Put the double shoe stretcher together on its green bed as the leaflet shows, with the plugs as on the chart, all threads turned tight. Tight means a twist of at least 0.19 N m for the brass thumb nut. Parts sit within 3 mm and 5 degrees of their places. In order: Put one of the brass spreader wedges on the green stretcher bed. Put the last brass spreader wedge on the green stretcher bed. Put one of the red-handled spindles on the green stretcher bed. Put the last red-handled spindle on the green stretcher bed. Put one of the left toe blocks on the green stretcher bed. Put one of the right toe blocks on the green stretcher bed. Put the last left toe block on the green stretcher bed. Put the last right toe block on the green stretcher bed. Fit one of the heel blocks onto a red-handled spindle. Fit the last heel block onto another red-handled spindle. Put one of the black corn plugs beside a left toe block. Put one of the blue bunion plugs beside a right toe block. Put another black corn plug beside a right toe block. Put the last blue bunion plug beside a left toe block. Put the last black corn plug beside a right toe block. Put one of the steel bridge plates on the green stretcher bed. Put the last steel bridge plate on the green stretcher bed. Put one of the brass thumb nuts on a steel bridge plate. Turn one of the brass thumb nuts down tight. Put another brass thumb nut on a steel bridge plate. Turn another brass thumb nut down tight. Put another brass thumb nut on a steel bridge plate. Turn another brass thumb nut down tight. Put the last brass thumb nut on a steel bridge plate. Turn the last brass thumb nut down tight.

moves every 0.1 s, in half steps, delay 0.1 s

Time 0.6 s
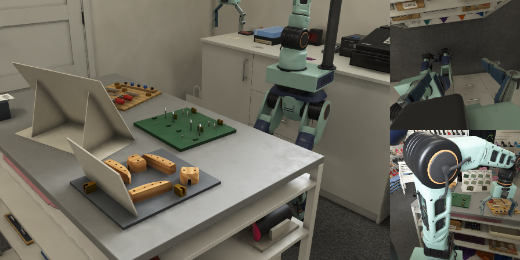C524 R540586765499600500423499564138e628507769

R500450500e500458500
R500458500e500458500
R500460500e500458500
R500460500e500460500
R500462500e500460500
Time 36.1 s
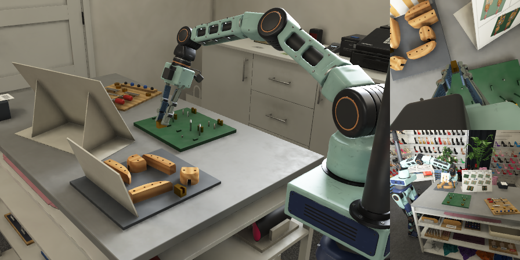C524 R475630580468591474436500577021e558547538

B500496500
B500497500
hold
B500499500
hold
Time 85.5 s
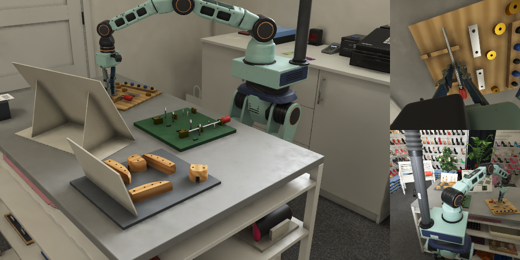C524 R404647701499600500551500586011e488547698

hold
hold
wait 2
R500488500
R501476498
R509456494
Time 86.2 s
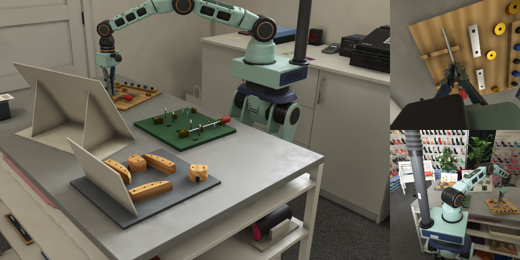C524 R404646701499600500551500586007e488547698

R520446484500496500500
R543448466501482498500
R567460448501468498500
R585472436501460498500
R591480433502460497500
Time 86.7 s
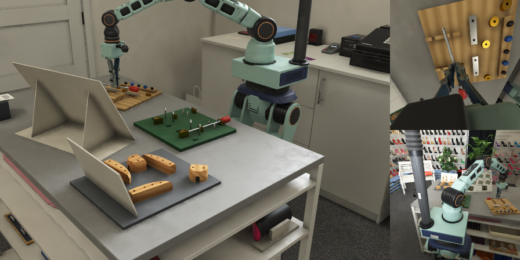C524 R413635694498600500539500592007e496531693

R592486431501460496500
R593490430501460496500
R592492431501460496500
R595496428501460496500
R593498430501460496500
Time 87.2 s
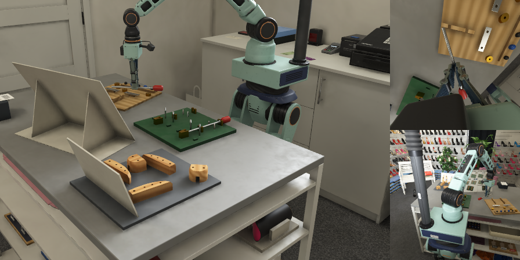C524 R438631675499600501502499600007e512513686

R592502431501460496500
R590506432501460496500
R591510430499460497500
R590512432499462497500
R585514439499464497500
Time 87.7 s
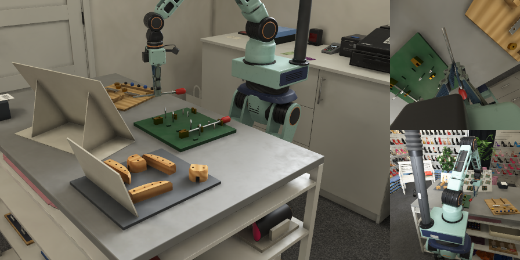C524 R464632655501600502464499593007e524505682

R575514444499464497500
R562516452501466496500
R546520463499478497500
R531524477
R517520489
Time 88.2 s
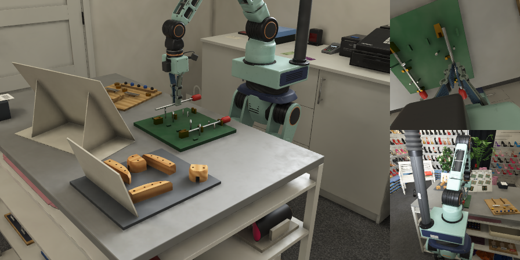C524 R482637641502600502438499578007e530503676

R505514496
R500508500
hold
R500500500
hold
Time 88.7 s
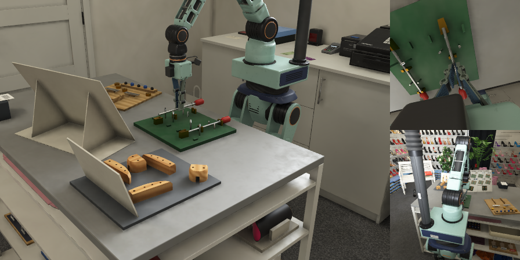C524 R485641640502600502438500578007e529505675

R500500500
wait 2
R502502501500498500500
R502504504
R502506504498498499500
R502508504
R501510503500500500500
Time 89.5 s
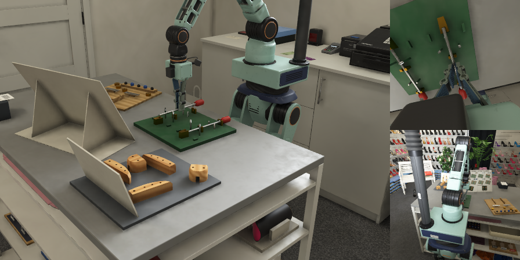C524 R485642640502600501437500577007e529505675

R500508500
R498508499
R500508500
R500508500
R500508500
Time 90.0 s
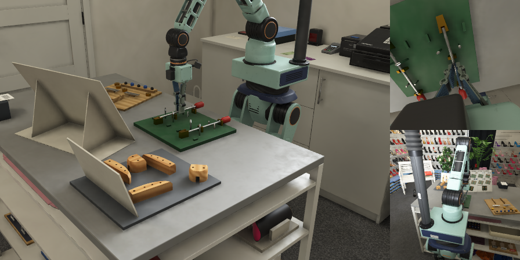C524 R485644640502600501437500577007e527506674

R500508500
R500508500
R500508500
R500508500
R502508501
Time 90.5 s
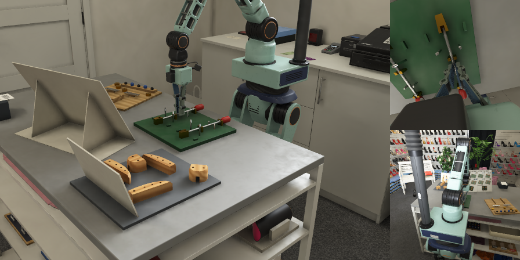C524 R485647640501600501437500577007e526507673

hold
hold
R500500500500500500500
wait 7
R500500500500500500510
hold
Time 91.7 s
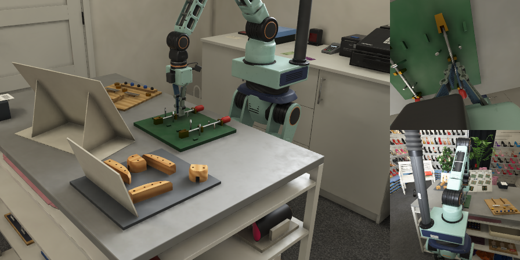C524 R485647640501600501437500577007e526507673

hold
hold
R500498500
R500492500
R501480498501500498500
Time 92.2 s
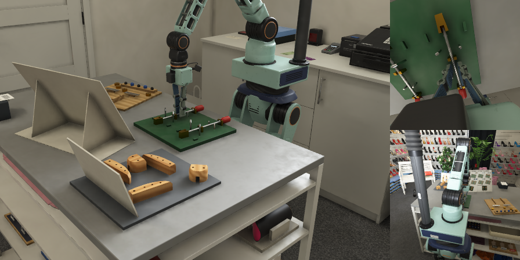C524 R485647640501600501437500577017e526507673

R506460494
R514446483500496500500
R535450461502482501500
R554462439503466502530
R567476422505458503500
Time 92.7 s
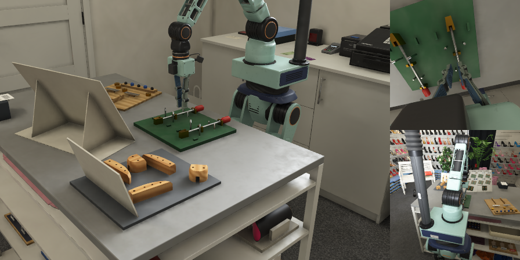C524 R489636636501600501432500574017e533502675

R573484414506458502500
R576488413506458502500
R575488410506456502500
R577488411504456501500
R574490412504458501500
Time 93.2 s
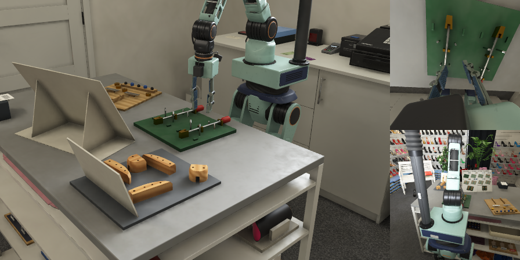C524 R509631613497600507409495541047e542503666

R577488411506458499500
R577488411506458499500
R574488412506458499500
R575488410506456499500
R575488410506456499500
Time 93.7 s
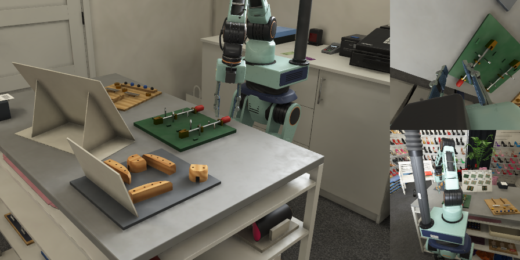C524 R529628589494599511400494501047e548510653

R576490413507458497500
R573490416507460497500
R568490418506462499500
R562490426506466499500
R552492438506470499500
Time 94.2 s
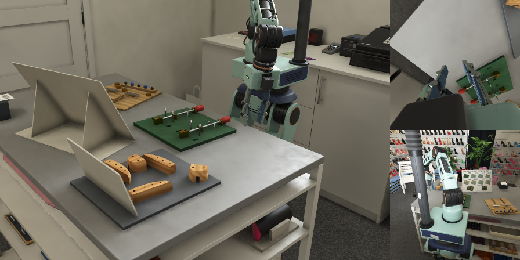C524 R550625565490598515408497462047e555524637

R539494451504476498500
R531496463502484497500
R521498475501488498500
R511500486
R504500493500498500500
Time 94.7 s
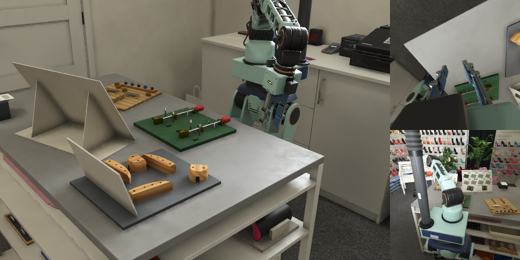C524 R560623553489598518417501444047e563538627

hold
hold
hold
hold
B500503500
B500506500
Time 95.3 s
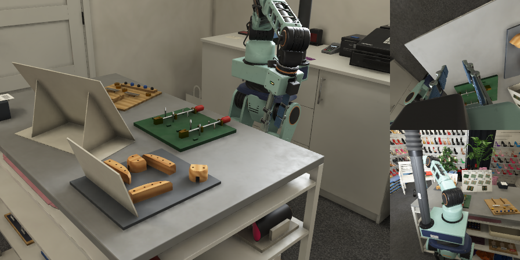C524 R561623552489598518418501443047e563540626

B499508500
B499510500
B499513500
B500516500
B499518500
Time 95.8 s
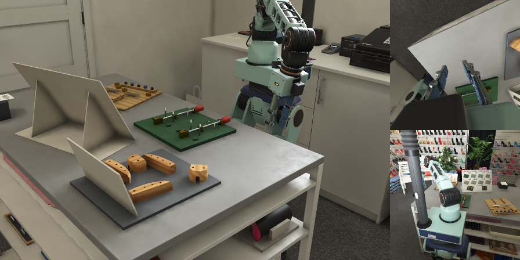C524 R564623549489598517418501443047e567540623

B499520500
B499522500
B499524500
B498527500
B498529500
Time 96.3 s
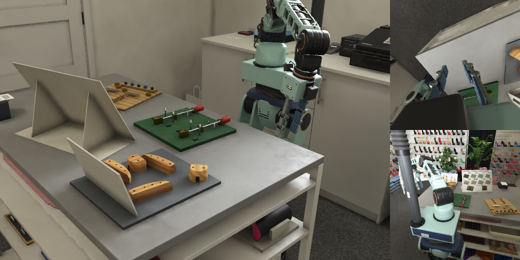C524 R571623541489598517418501443047e575540615

B498530500
B499531500
B499534500
B498535501
B498536501
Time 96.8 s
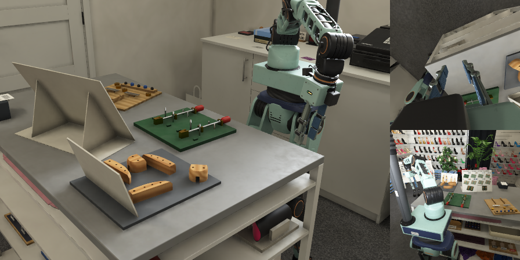C524 R583623530489598517418501443047e586540603

B498537500
B498538500
R500500500 B498539500
B498540500
B498540500
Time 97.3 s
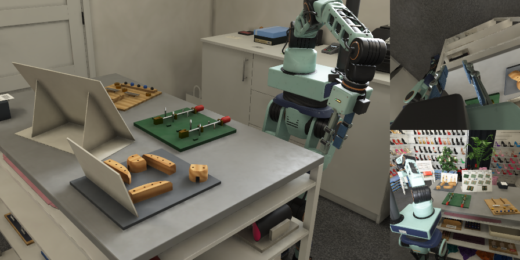C524 R599623514489598518418501443047e601540588

B498539500
B498539500
B497540500
B497540500
B498538500
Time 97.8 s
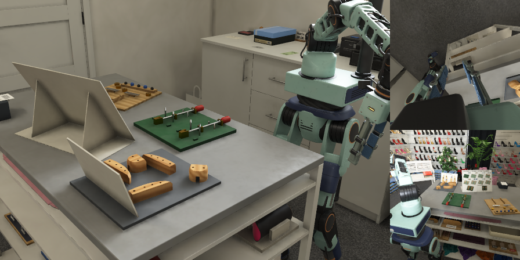C524 R614623498489598517418501443047e616540572

B498538500
B498538500
B498536501
B498535501
B498534500
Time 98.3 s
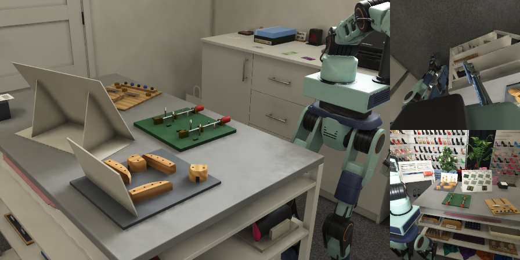C524 R629623483489598518418501443047e631540558

B499533500
B499531500
B498529500
B498527500
B499525500
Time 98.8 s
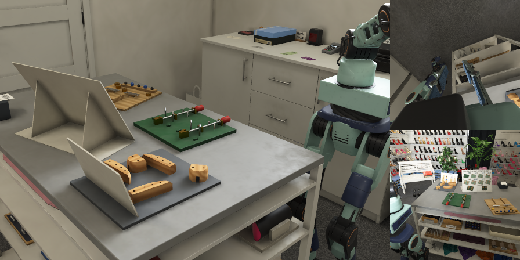C524 R640623472488598518418501443047e643540545

B499523500
B499521500
B499519500
B499517500
B499514500
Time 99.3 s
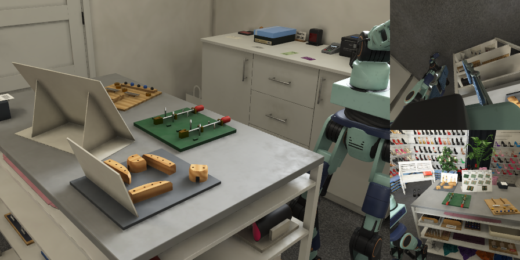C524 R650623462488598518418501443047e652540536

B499511500
B500509500
B500506500
B500503500
B500502500
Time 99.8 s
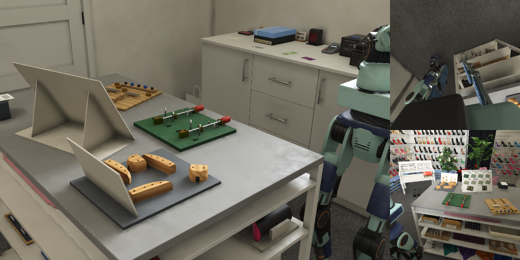C524 R654623458488598518418501443047e656540532

B500502497
B500504493
B500507488
B500510483
B500513478
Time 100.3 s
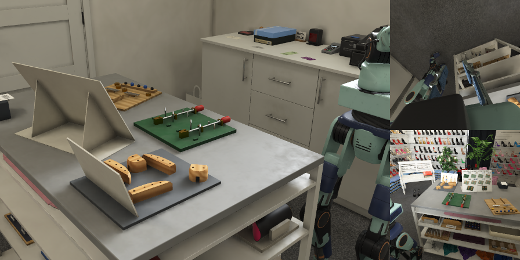C524 R652623457489598518417501445047e656540531

B500515474
B500517470
B500519466
B501522462
B501524458
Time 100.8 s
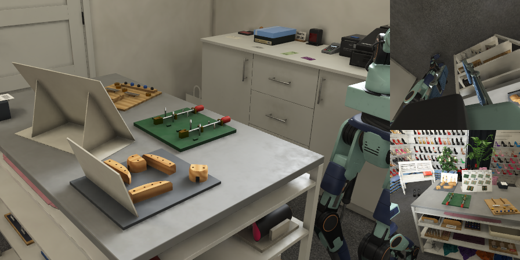C524 R641623453491598519411501454047e652540527

B501526454
B501528451
B501530448
B501532445
B501534441
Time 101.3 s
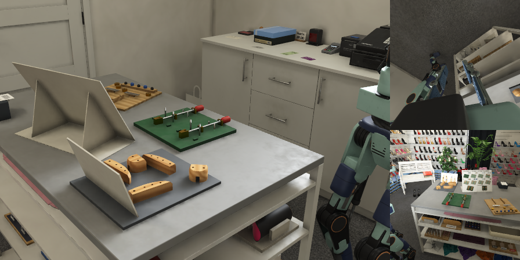C524 R621623449494598520405501470047e645540520

B502535440
B502535438
B502537435
B502538434
B502539432
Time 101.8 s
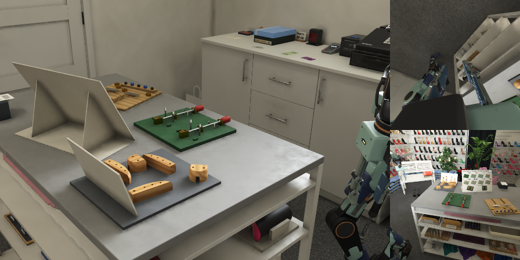C524 R597623450499598521400501491047e634540513

B502539431
B502539431
B502539432
B502540431
B502539432
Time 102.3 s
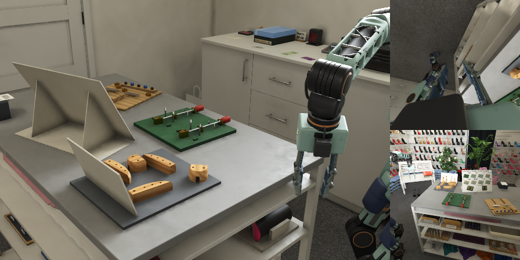C524 R568623457504598520401501517047e620540509

B502539432
B502538433
B502538433
B502537435
B502536437
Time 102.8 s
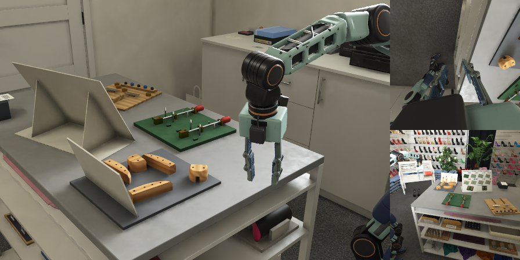C524 R539623474510598518410501544047e605540508

B502535439
B501534441
B501532445
B501530448
B501527451
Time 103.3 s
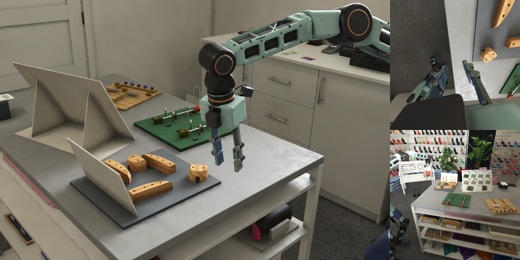C524 R521623492514598516422501563047e593540511

B501526454
B501524458
B501522463
B500520466
B500517469
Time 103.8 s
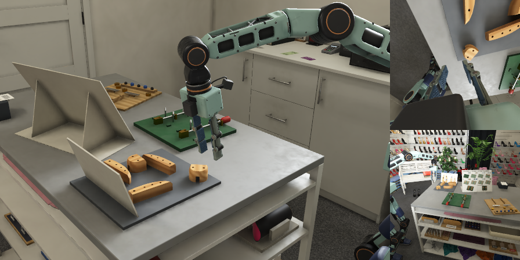C524 R510623508516598513434501575047e584540515

B500514474
B500512478
B500510484
B500507488
B500504492
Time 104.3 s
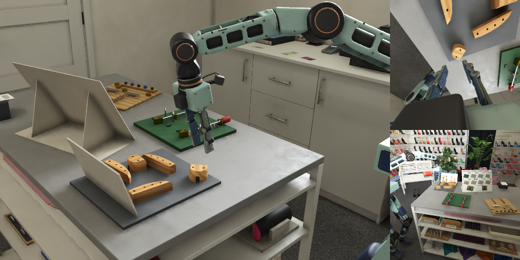C524 R505623518517598512441501581047e579540518

B500502496
B500504500
B500508501
B500513500
B500519499
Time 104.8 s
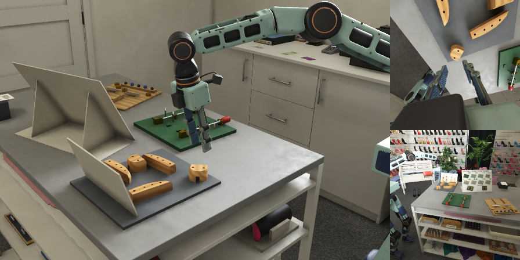C524 R504623519517598511443501582047e578540517

B500524500
B500528500
B500531500
B500533500
B500535500
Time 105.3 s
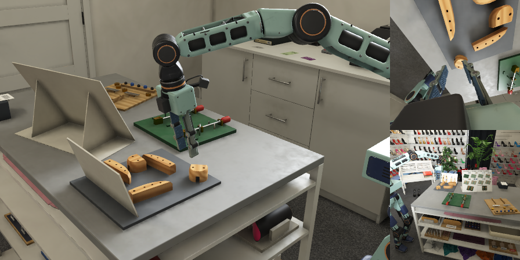C524 R493623510517598511443501582047e568540508

B500536499
B499536499
B499535500
B500533500
B500530500
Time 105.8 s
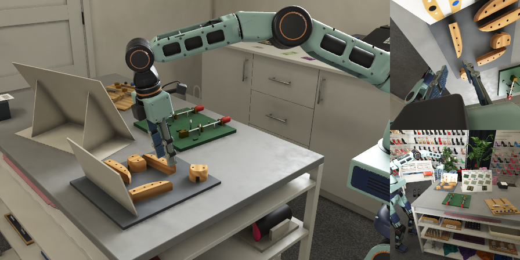C524 R479623497517598512443501582047e553540495

B500526500
B500522500
B500517500
B500512500
B500507500
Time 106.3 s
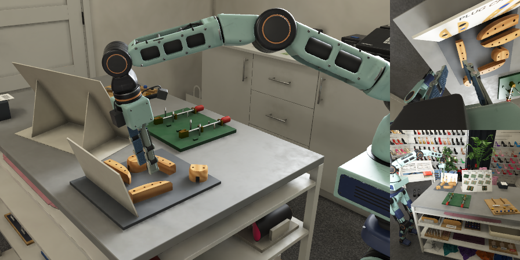C524 R469623488518598512443501582047e543540486

hold
hold
hold
hold
hold
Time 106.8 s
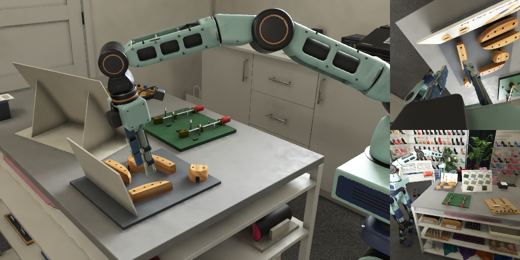C524 R468623487517598512443501582047e542540485

R496504507
R490510512
R483522522
R477532528
R479536525
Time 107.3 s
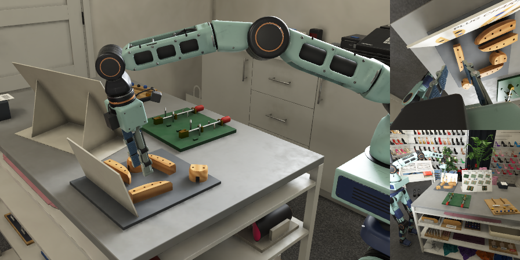C524 R465626490518598512443501582047e540544485

R489536514502498501500
R494526506
R497514501
hold
R500502500
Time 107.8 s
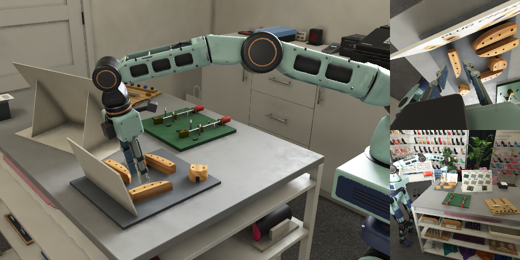C524 R462633493517598512442500581047e538552485

hold
hold
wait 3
R501510503
R501520503499500502500
R501530503
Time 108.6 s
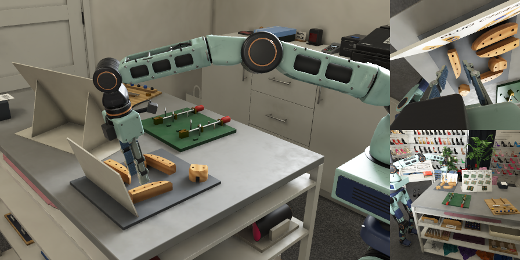C524 R463635493517598512442500581047e538552486

R499532502499502502500
R500536500
R500532500500500500500
R500524500
R500516500
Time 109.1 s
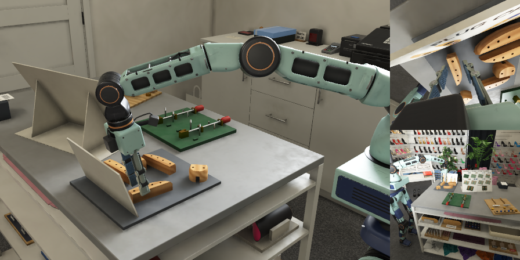C524 R463643494516598512442500582047e537555487

R500508500
hold
R500500500500500500474
hold
hold
